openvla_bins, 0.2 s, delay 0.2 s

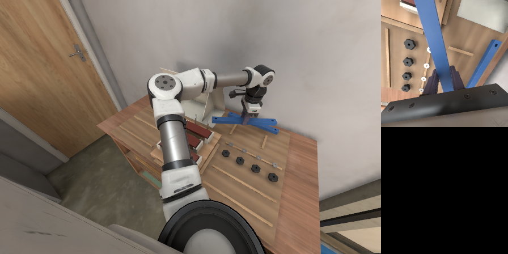R 263 -33 629, 1 69 73, 6 -73 68, 28. Base. Camera 590, 0 -69 -72

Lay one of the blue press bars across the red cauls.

84 130 120 129 102 100 45 128 128 128
